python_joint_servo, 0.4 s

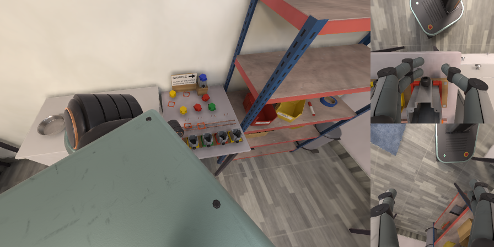R joints -46 9 138 6 -91 -83, 180 -255 99, 1 0 -100, 0 100 0, 126, tips 0 -75 146, 12 74 147, -12 74 147. L joints -33 25 118 28 -86 -23, 227 292 40, -7 -12 -99, -83 55 0, 31, tips 0 25 146, 12 -22 146, -12 -24 147. Torso joints 927. Base. Head 51 57. Camera 93 54 795, 34 42 -84, 78 -63 0
right.servo_j([-0.796, 0.159, 2.404, 0.108, -1.596, -1.453])
right.gripper.move(0.126)
right.move_thumb(0.000, -0.075, 0.146)
right.move_index(0.012, 0.074, 0.147)
right.move_middle(-0.012, 0.074, 0.147)
left.servo_j([-0.568, 0.431, 2.062, 0.496, -1.508, -0.398])
left.gripper.move(0.031)
left.move_thumb(0.000, 0.025, 0.146)
left.move_index(0.012, -0.022, 0.146)
left.move_middle(-0.012, -0.024, 0.147)
torso.move(0.927)
base.move(0.000, 0.000, 0.000)
head.move(0.894, 1.000)

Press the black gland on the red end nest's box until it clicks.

right.servo_j([-0.796, 0.160, 2.403, 0.109, -1.596, -1.453])
left.servo_j([-0.592, 0.498, 2.055, 0.547, -1.460, -0.313])
left.move_thumb(0.000, 0.024, 0.146)
left.move_middle(-0.012, -0.024, 0.146)
head.move(0.892, 1.000)
